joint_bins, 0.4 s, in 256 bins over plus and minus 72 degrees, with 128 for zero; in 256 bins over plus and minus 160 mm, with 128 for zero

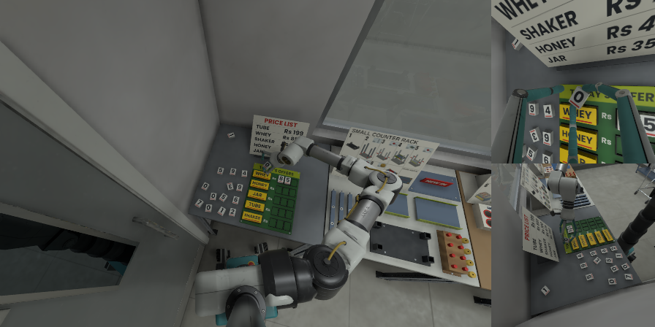R joints 71 56 -94 95 -106 46 6, 582 -191 69, 35 26 -90, -72 -54 -44, 44, tips 0 -28 200, 25 14 200, -25 14 199. Torso joints 448. Base. Camera 44 -17 1154, 45 -5 -89, -12 -99 0

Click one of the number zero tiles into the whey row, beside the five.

118 148 131 127 162 128 59 42 128 128 128 128 128 127 129 128 129 128 128 128 128
